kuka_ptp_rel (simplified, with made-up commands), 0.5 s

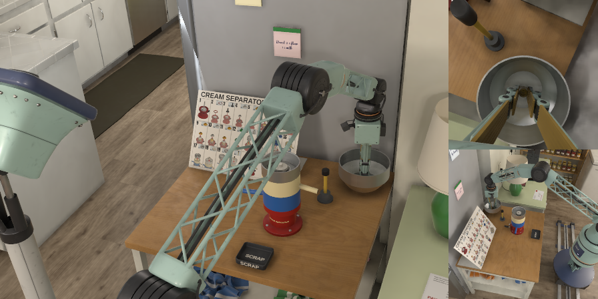R joints 40 62 58 0 60 -116, 811 -663 781, 0 0 -100, 97 -24 0, 23. Torso joints 24. Base. Camera -825 -172 1992, 84 0 -54, -6 -100 -8

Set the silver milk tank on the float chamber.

PTP_REL {A1 -0.37, A2 -5.30, A3 2.25, A4 -0.01, A5 3.01, A6 0.39}
GRIP(13.6)
